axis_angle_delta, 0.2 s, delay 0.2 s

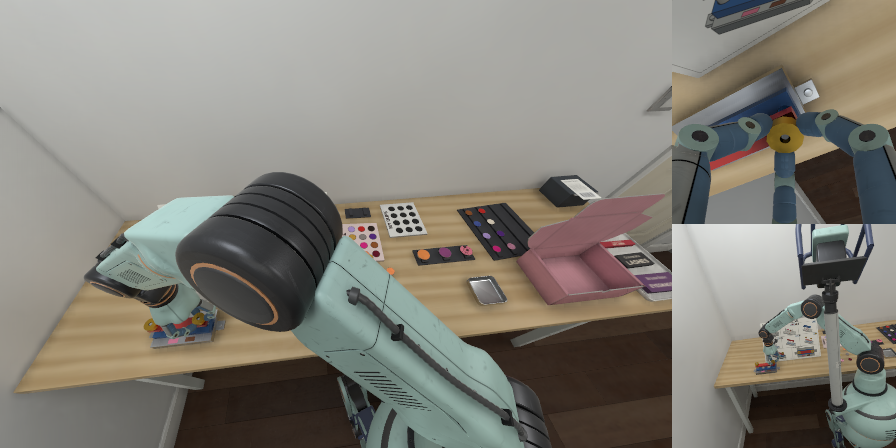R 336 455 75, 0 1 -100, -94 -34 0, 24, tips 0 -19 147, 18 10 146, -17 11 146. Base. Camera 50 185 659, 61 -21 -77, -33 -95 0

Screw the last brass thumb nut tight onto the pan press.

position: 0.0 0.0 0.0; rotation: 0.00 0.01 -1.00 47.8; gripper: 0.9; thumb: 0.0 1.0 -0.5; index: -1.2 -0.6 -0.6; middle: 1.0 -0.8 -0.6
